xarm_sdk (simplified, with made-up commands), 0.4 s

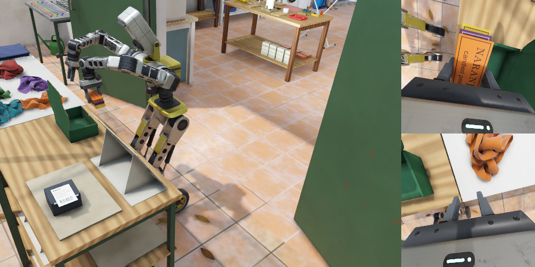R 419 -348 182, 26 -1 -97, -2 -100 0, 40. L 416 5 186, -1 25 -97, 100 -1 -1, 56. Base. Camera 1054 1688 1114, -54 -64 -55, -78 62 6
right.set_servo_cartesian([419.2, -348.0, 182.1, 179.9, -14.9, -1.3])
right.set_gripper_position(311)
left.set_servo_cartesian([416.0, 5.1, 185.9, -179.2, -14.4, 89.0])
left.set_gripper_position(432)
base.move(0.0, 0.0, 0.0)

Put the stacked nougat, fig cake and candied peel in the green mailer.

right.set_servo_cartesian([419.1, -348.0, 182.2, 179.9, -15.1, -1.3])
left.set_servo_cartesian([445.5, -49.1, 133.1, -179.6, -14.2, 89.1])
left.set_gripper_position(354)
base.move(-0.1, 0.0, 0.0)
